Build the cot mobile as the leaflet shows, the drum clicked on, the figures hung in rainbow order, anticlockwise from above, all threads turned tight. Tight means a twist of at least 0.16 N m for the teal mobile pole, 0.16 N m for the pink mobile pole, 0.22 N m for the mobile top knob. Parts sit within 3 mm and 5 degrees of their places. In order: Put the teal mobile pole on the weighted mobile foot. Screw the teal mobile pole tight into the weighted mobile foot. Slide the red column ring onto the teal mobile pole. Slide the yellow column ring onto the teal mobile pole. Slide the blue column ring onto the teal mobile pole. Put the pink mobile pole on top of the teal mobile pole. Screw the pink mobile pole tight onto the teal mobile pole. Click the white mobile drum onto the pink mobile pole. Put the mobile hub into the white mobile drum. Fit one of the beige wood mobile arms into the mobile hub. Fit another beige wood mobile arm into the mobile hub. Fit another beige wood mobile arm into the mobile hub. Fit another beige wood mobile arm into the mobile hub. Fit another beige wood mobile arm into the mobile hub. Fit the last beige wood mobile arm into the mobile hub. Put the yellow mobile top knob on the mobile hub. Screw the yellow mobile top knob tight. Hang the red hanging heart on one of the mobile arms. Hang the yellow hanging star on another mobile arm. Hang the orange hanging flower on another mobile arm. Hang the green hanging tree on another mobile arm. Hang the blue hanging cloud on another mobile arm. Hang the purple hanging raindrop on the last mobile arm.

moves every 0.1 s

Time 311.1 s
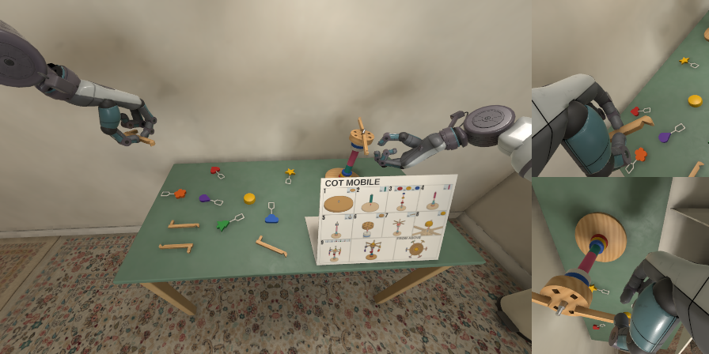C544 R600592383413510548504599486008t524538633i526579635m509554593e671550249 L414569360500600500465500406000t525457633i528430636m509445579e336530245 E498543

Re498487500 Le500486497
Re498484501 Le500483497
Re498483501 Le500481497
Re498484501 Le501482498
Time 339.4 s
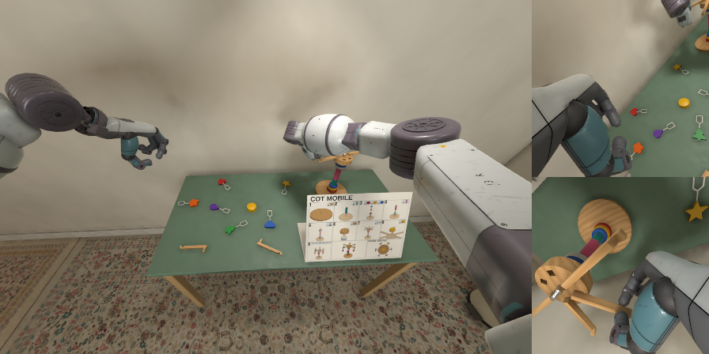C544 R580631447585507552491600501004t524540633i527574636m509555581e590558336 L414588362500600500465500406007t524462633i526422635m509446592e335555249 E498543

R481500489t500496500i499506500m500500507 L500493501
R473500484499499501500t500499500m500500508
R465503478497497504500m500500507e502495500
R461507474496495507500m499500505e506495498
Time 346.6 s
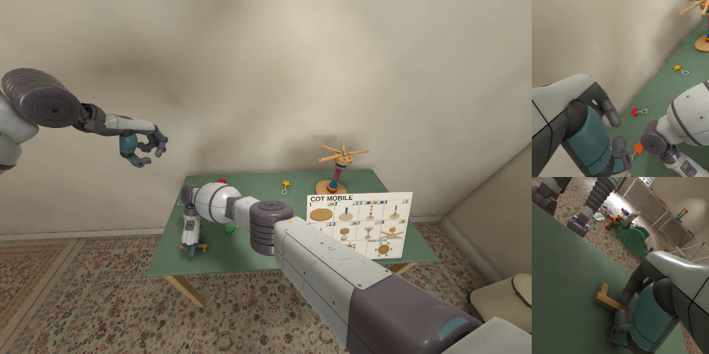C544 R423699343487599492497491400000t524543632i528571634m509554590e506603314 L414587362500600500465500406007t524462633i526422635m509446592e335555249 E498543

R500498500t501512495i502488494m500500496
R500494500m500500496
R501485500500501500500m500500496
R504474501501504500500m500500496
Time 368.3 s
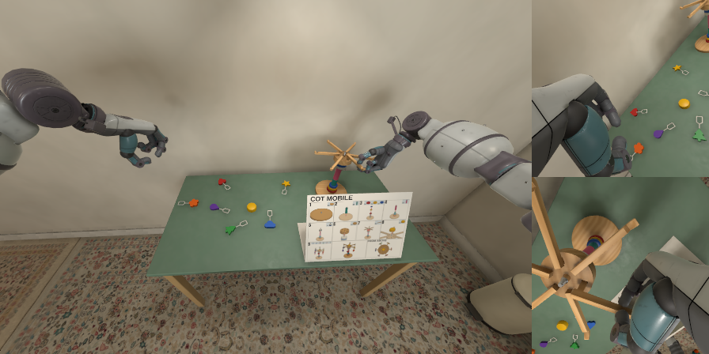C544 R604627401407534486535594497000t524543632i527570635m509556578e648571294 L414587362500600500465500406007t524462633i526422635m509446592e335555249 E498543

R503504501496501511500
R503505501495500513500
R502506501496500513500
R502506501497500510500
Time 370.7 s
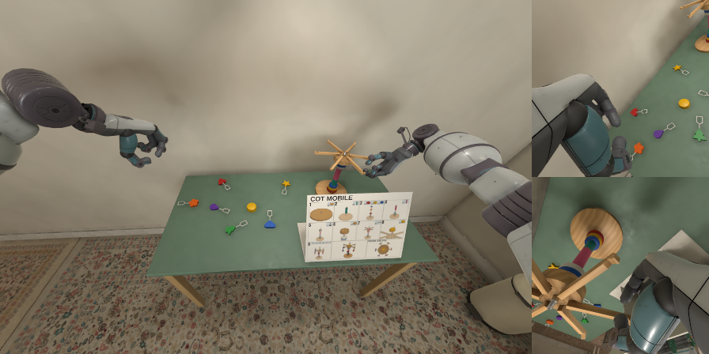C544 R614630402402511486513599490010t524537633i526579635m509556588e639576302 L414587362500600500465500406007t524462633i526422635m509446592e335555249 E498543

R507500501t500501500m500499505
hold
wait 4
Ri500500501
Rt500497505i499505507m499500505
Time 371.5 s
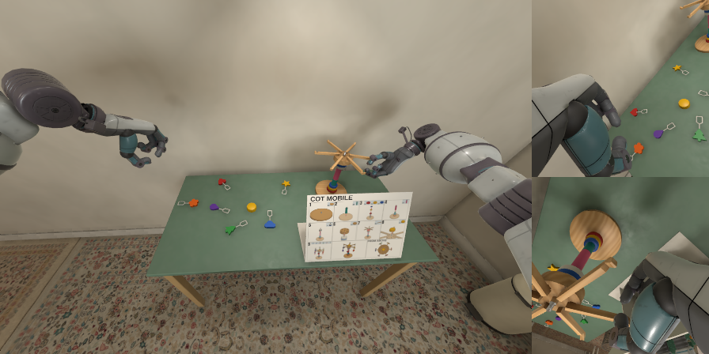C544 R616630403402511486513599490008t524538633i526578635m509555592e638576303 L414587362500600500465500406007t524462633i526422635m509446592e335555249 E498543

Rt500483516i500521518m498502525
Rt499465519i501539518m498527550
Rt501456513i504542509m501566554
Rt500467503i506524501m502564534
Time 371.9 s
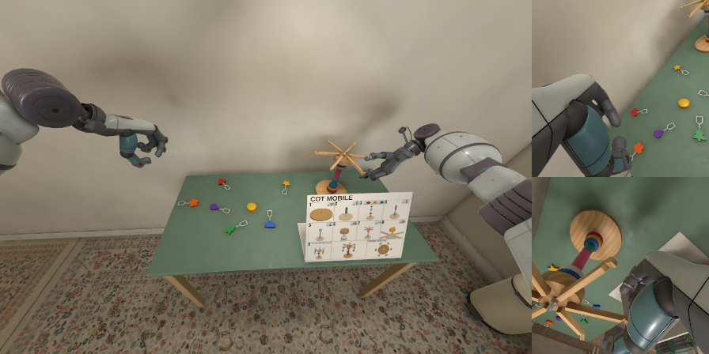C544 R616630403402511486513599490075t524504654i527618656m507581645e638576303 L414587362500600500465500406007t524462633i526422635m509446592e335555249 E498543

Rt498482498i506509499m502547510
Ri504504499m501521500
hold
hold
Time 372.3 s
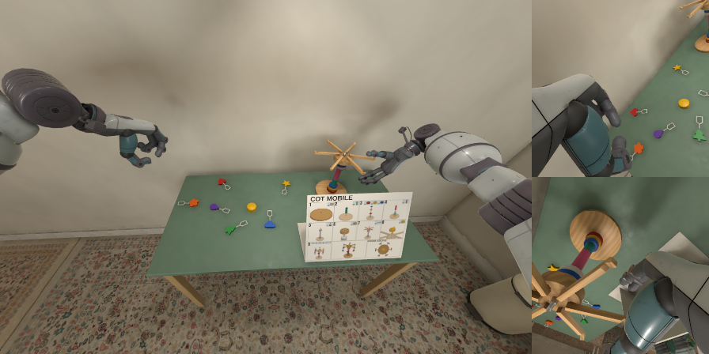C544 R616630403402511486513599490119t522487652i533628654m509629655e638576303 L414587362500600500465500406007t524462633i526422635m509446592e335555249 E498543

Ri501501500
hold
hold
hold
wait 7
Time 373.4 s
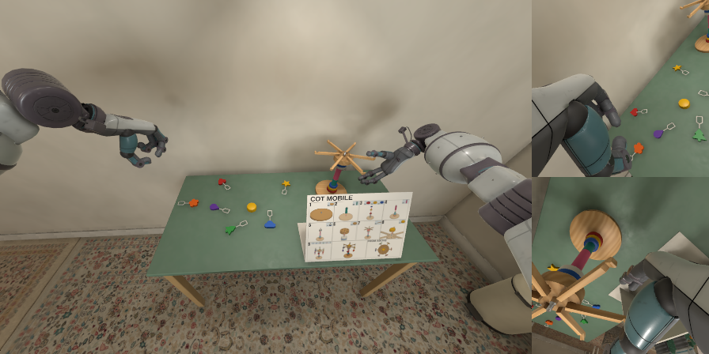C544 R616630403402511486513599490119t522487652i534630654m509630655e638576303 L414587362500600500465500406007t524462633i526422635m509446592e335555249 E498543

R502493495501501496500t500504501i500499500m500499499
R503485488501503491500t500510502i500496501m500496500e530486472
R503474480502504485500t500513502i500493501m500493500e542476458
R500469473503504482500t500513500i500491500m500490500
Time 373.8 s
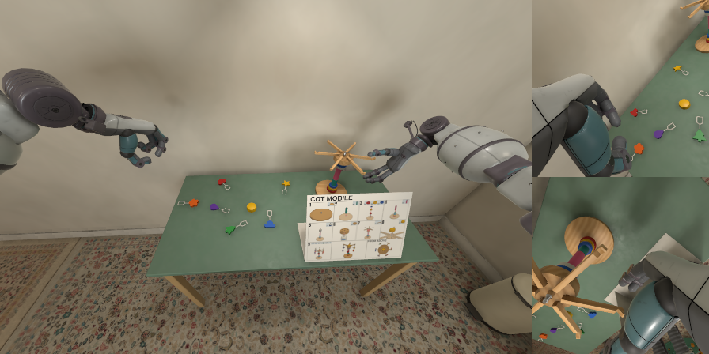C544 R616624398404526489527596491106t522498654i534623655m509625655e648571294 L414587362500600500465500406007t524462633i526422635m509446592e335555249 E498543

R494467469504502478500t500511500i500490500m500489500
R483466469504499475500t499509500i500490500m500489500
R470467470504495473500t499509500i500490500m500489500
R456476474504490473500t500506500i500490500m500489500
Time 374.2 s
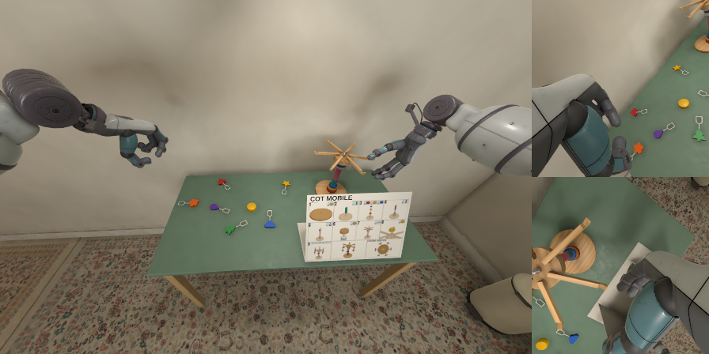C544 R609613385419558490558581498080t521510653i534610655m509611654e660560279 L414588362500600500465500406007t524462633i526422635m509446592e335555250 E498543

R447485479505486476500t500504500i500490500m500489500
R441496486505483479500t500503500i500495500m500495500e489495521
R439503491504482483500i500495500m500495500e483499529
R438509495504481486500t500503500e479504534
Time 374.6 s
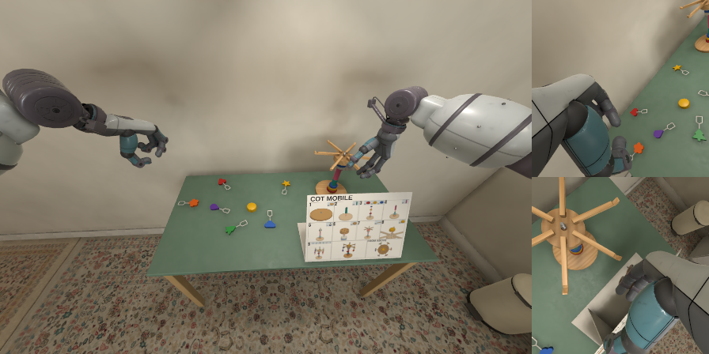C544 R587612379442579479577561519068t521513653i534602655m509602654e657557285 L414588362500600500465500406007t524462633i526422635m509446592e335555250 E498543

R439514498504482488500e476508535
R441517500505482489500t500499500e474509535
R442518502506483491500t500501500e471509534
R443523502505484492500e470511533
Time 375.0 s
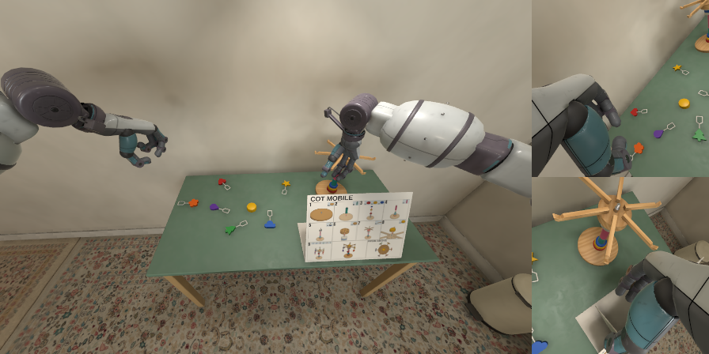C544 R564619379461588473577547542066t521514653i534601655m509601655e647560298 L414587362500600500465500406007t524462633i526422635m509446592e335555249 E498543

R444525503505485493500e468512532
R446527504506485493500
R447528506506485494500
R448531506506486494500
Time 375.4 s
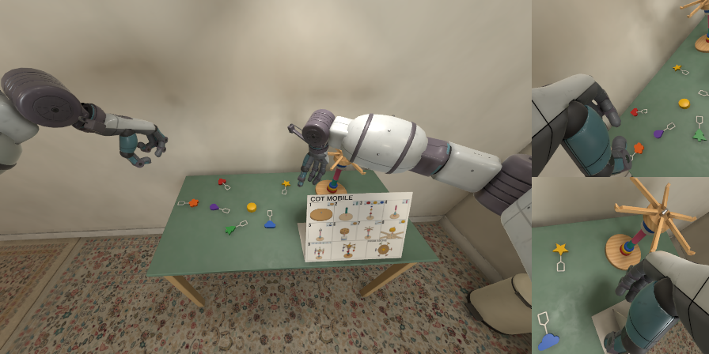C544 R543631381475593473570536561065t521515653i534601655m509600655e633566311 L414587362500600500465500406007t524462633i526422635m509446592e335555249 E498543

R449533506506487495500e463515525
R450532508507488495500e463513523
R452534508507489495500e462515521
R453537508508490496500e461518519
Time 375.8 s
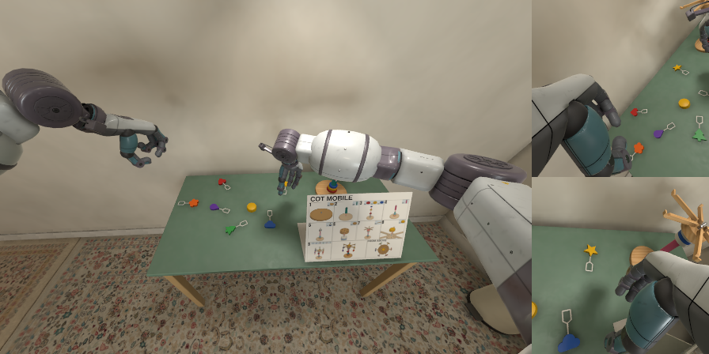C544 R525642384486596477562527574065t521515653i534601655m509600655e617572321 L414587362499600500465500406007t524462633i526422635m509446592e335555250 E498543

R454539508508490496500e461519516
R456539510508491497500e461519514
R458540510508492497500e460520512
R460542510508494497500e460522510
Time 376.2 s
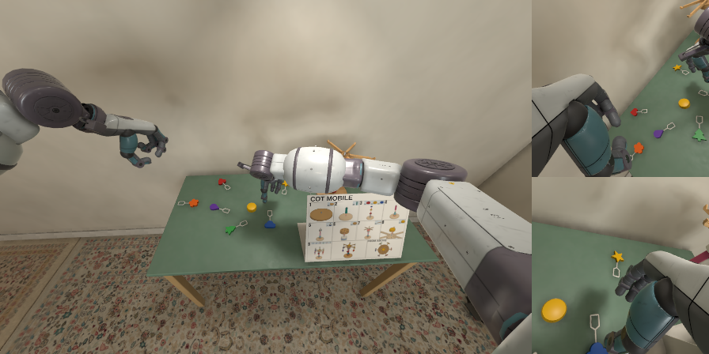C544 R506660388494599487552514584065t521515653i534601655m509600655e601580327 L414588362499600500465500406007t524462633i526422635m509446592e335555250 E498543

R461543510509494497500e459522508
R463543511509495497500e459522505
R468539510508496497500e462521503
R477530507506498498500e471517501
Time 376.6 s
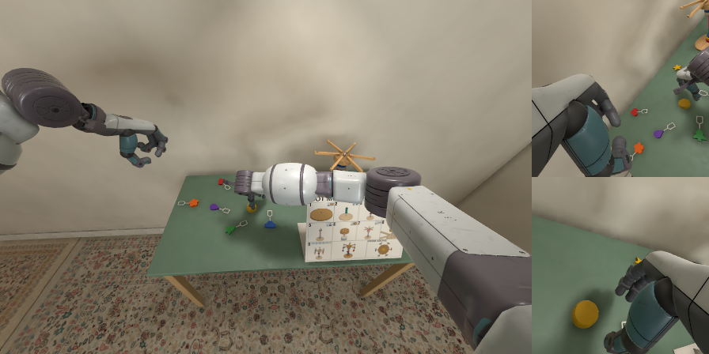C544 R491676392500600497546503589065t521515653i534601655m509600655e584588330 L414587362500600500465500406007t524462633i526422635m509446592e335555249 E498543

R487520505505499499500e483511499
R495510503
hold
hold
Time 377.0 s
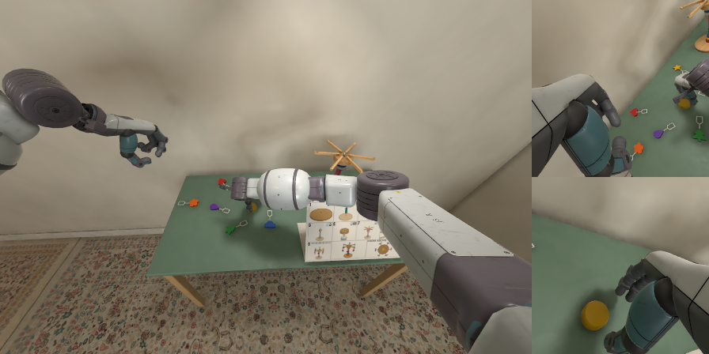C544 R489680393500600500546500589065t521515653i534601655m509600655e579591330 L414588362500600500465500406007t524462633i526422635m509446592e335555250 E498543

hold
R495506505
R489514509
R486524509
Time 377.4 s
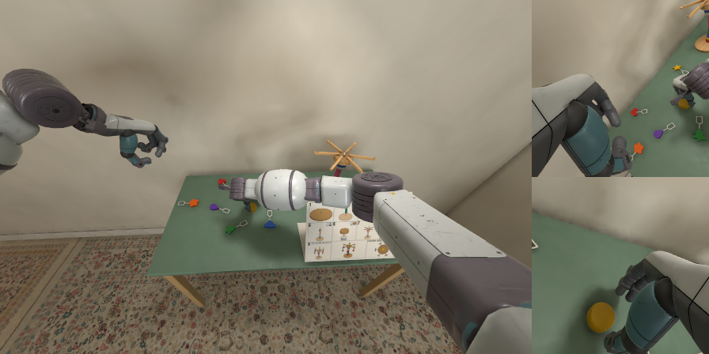C544 R486684396500600500546500589065t521515653i534601655m509600655e576593330 L414588362500600500465500406007t524462633i526422635m509446592e335555250 E498543

R489528508e480513498
R494526504e486510498
R498519502
R500511500
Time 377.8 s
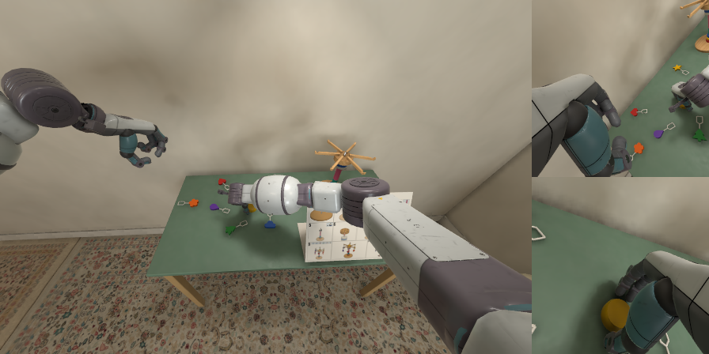C544 R484693397500600500546500589065t521515653i534601655m509600655e570597329 L414587362500600500465500406007t524462633i526422635m509446592e335555249 E498543

R501507500
hold
Rm500501500
hold
hold
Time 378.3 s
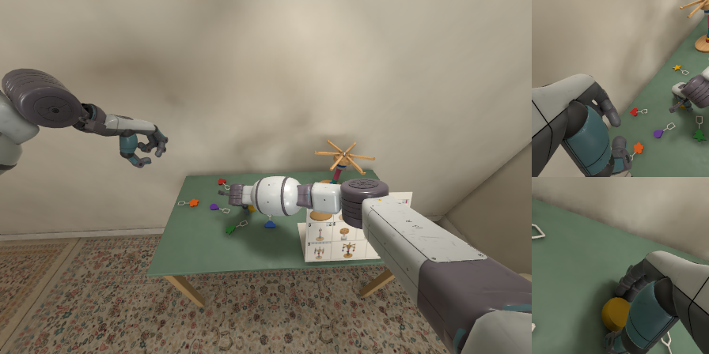C544 R484694397500600500546500589065t521515653i534601655m509600654e570598329 L414587362500600500465500406007t524462633i526422635m509446592e335555250 E498543

hold
R500501500t500503500i500497500m500497500
R500500500t500507500i500493500m500493500
Rt500510500i500490500m500490500
Rt500512500i500489500m500490500
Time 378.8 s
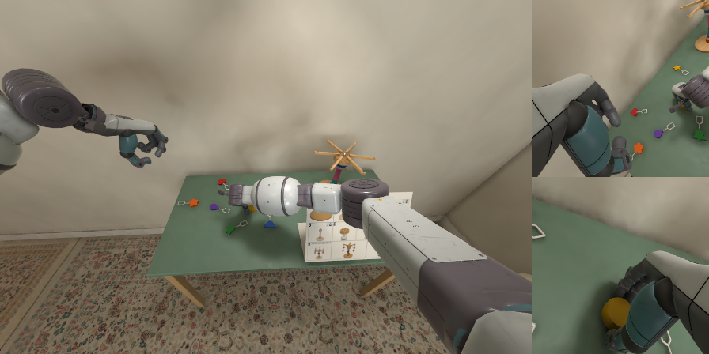C544 R484694397500600500546500589051t521521653i534593655m509592654e570598329 L414587362500600500465500406007t524462633i526422635m509446592e335555249 E498543

Ri500495500m500496500
Rt500499500i500499500m500501500
Rt501505499i499497499m500499499
Rt501510498i499494499m500495499
Rt501515497i499492498m500493498
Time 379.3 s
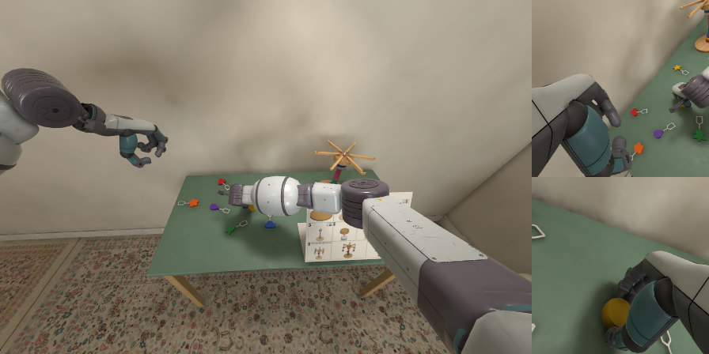C544 R484694397500600500546500589047t521523653i534590655m509591654e570598328 L414587362500600500465500406007t524462633i526422635m509446592e335555249 E498543

R500500500
R500496500t501515497i499491498m500492498
R500491500m500493499
R502479499
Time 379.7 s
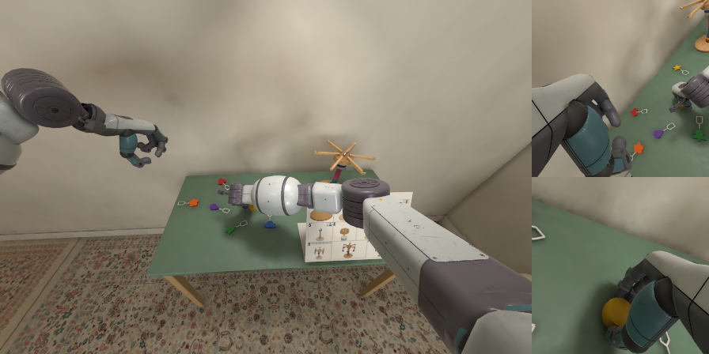C544 R484692397500600500546500589045t521524653i534590654m509589654e571597329 L414587362500600500465500406007t524462633i526422635m509446592e335555249 E498543

R507469498500499500500e516483505
R516460496499496500500e529476506
R525458494498494500500e540473503
R534460492498492501500e550474499
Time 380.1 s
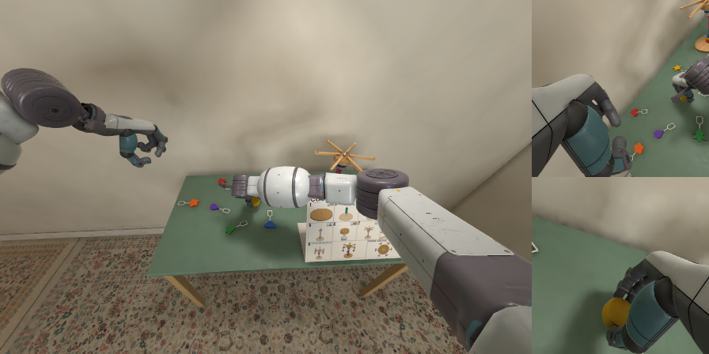C544 R490678396500600500542500591045t521524653i534590654m509589654e581589330 L414588362500600500465500406007t524462633i526422635m509446592e335555249 E498543

R539460493498490501500e554472495
R542461494498489501500e555471491
R542461495498489501500e554471488
R542461496498488501500e553470485
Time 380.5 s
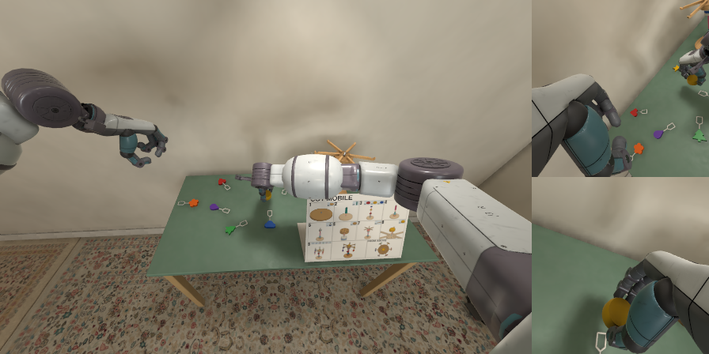C544 R505662393499600498528502596045t521524653i534590654m509589654e603578327 L414587362500600500465500406007t524462633i526422635m509446592e335555249 E498543

R542463496497488501500e551471482
R543462497497488501500e550471479
R544463497498487501500e548472476
R545464495498487500500e547473473
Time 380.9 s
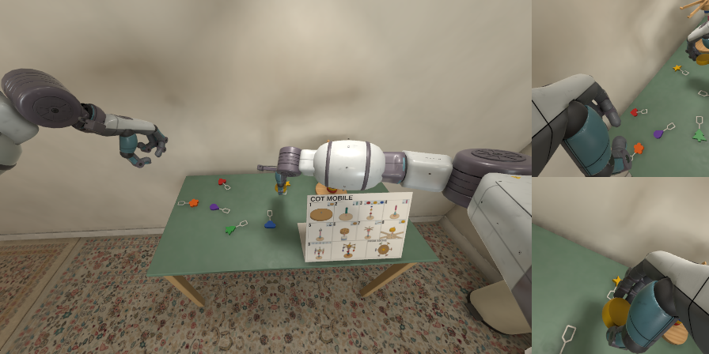C544 R522647391498600495511505599045t521524653i534590654m509589654e623566319 L414588362500600500465500406007t524462633i526422635m509446592e335555249 E498543

R545463495499487500500e545473470
R544465493499487501500e543474467
R545467491499487501500
R545467489499487500500
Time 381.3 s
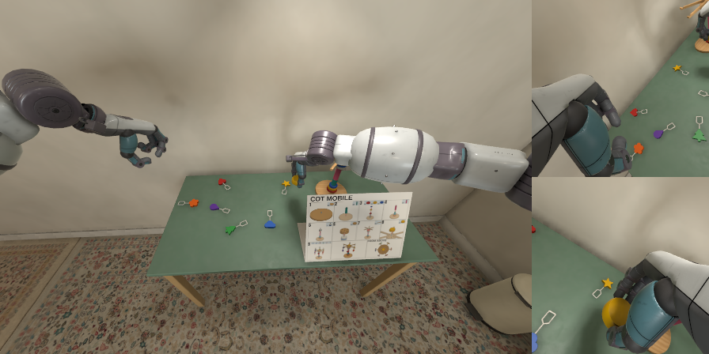C544 R540633388499600495493505600045t521524653i534590654m509589654e641556306 L414588362500600500465500406007t524462633i526422635m509446592e335555249 E498543

R545468487500487500500
R544469484501487500500
R545470481501488501500e534482454
R544472477501488500500
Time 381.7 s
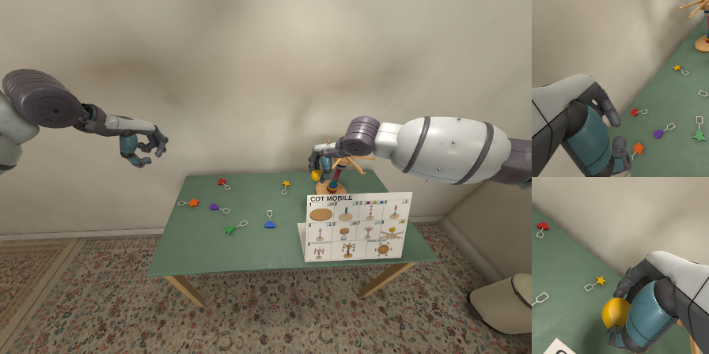C544 R558620382500600496475504597045t521524653i534590654m509589654e656549289 L414588362500600500465500406007t524462633i526422635m509446592e335555249 E498543

R543473475502488500500
R541476474502489500500
R537479475502491501500
R527485481501493501500
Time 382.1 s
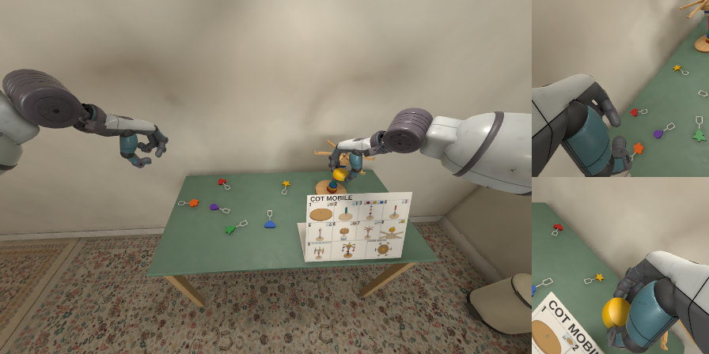C544 R574610372500600500461500592045t521524653i534590654m509589654e667546268 L414588362500600500465500406007t524462633i526422635m509446592e335555250 E498543

R517491488500496500500
R507497495
hold
R499500501500500500500
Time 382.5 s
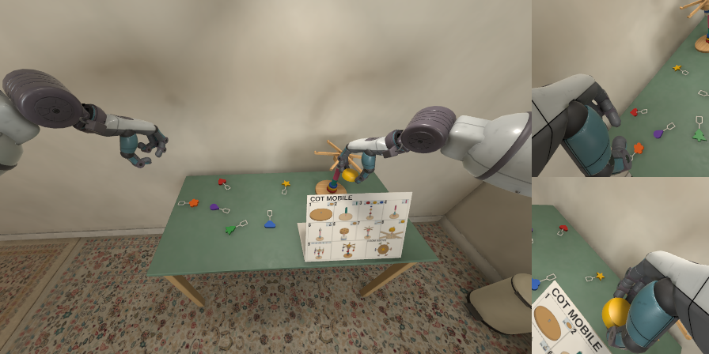C544 R579608369500600500457500590045t521524653i534590654m509589654e669545262 L414588362500600500465500406007t524462633i526422635m509446592e335555250 E498543

hold
hold
Rt500515498i500492499m500492498
L500499500
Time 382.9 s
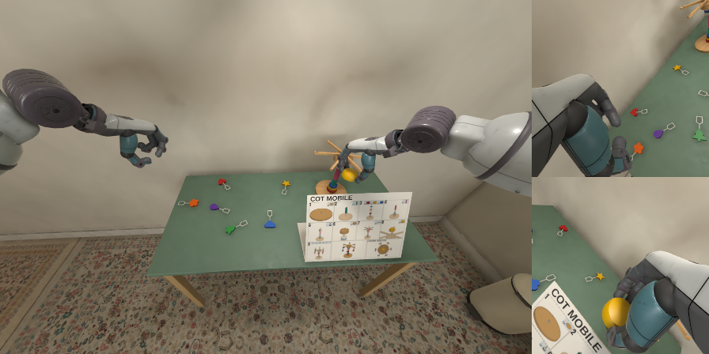C544 R579608369500600500457500590045t521524653i534590654m509589654e669545262 L414588362500600500465500406007t524462633i526422635m509446592e335555250 E498543

R500499500
Re501502500 L500499500e499502500
R500498500e502507500 L500499500e498506502
Re502512501 L500499500e498511503
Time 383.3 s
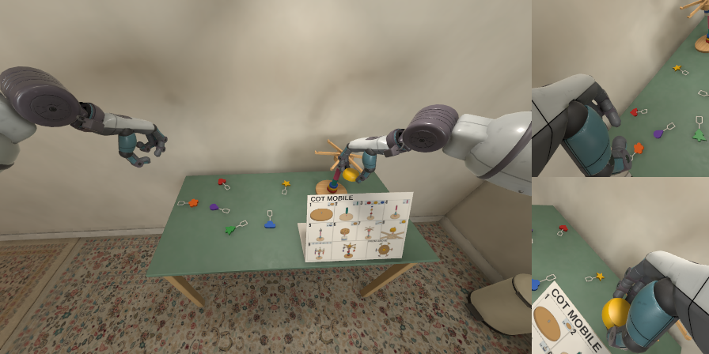C544 R579606368500600500457500590045t521524653i534589654m509589654e669544261 L414586361500600500465500406007t524462633i526422635m509446592e335554249 E498543

Re502515501 L500497500501500500500e498513504
Re502516501 Le498515505
Re502520502 Le498519508
R500497500e502521501 Le499521509
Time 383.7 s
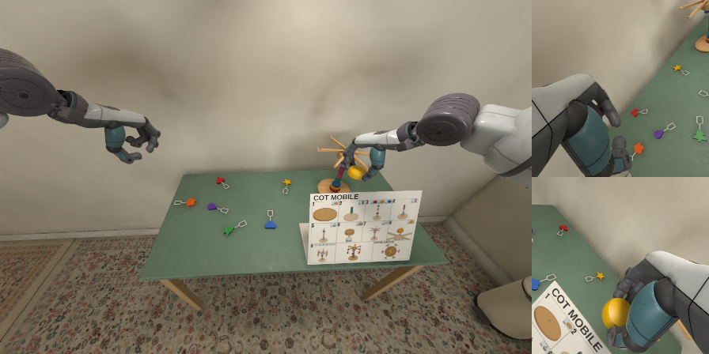C544 R579597362500600500457500590045t521524653i534589654m509589654e670542256 L414577355500600500465500406007t524462633i526422635m509446592e334551245 E498543

Re502521502 L500498500e500521509
Re501519502 Le500519509
R500500499e501520503 Le500520510
R500500499e501521503 L500500500e501522511
